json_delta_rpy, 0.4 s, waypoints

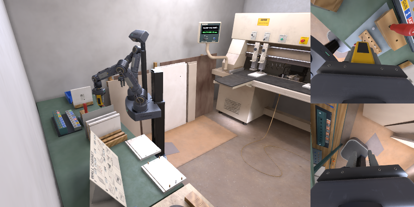R 151 -417 157, 0 0 -100, -71 -71 0, 34. L 432 80 208, 0 0 -100, 89 -46 0, 42. Base. Camera 397 1768 946, -26 -86 -43, -96 29 -1

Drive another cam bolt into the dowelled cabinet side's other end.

{"right": {"position": {"x": 0.4, "y": 0.0, "z": 0.1}}, "left": {"position": {"x": -0.6, "y": 0.4, "z": -3.4}, "rotation": {"roll": 0.2, "pitch": 0.3, "yaw": -0.1}, "grip": 0.29}, "base": {"forward": 0.0, "left": 0.2, "turn_left": 0.0}}
